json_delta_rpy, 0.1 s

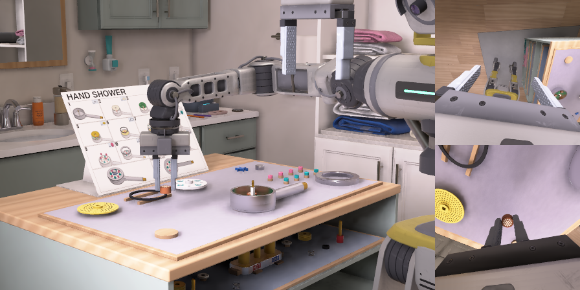R 356 -510 83, 1 1 -100, -87 50 0, 24. L 401 44 378, 0 0 -100, 0 -100 0, 110. Base. Camera 1066 803 442, -54 -83 -18, -84 54 0

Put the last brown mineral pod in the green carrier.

{"right": {"position": {"x": -23.1, "y": 2.7, "z": -0.1}, "grip": 0.16}}
